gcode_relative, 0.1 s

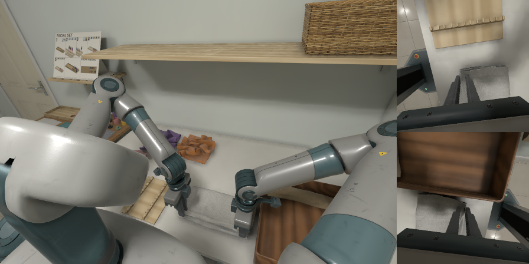R 396 -167 845, 3 0 -100, -100 2 -3, 16. L 401 79 845, 4 0 -100, 100 -1 4, 16. Base. Camera 2 -189 1533, 77 33 -54, 35 -93 -7

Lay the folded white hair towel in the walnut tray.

T1 G91 G1 X1.5 Y-0.7 Z0.8 A0.1 B-0.4 C0.0 S29.2
T2 G91 G1 X1.2 Y0.8 Z-0.1 A0.1 B-0.4 C0.0 S29.2
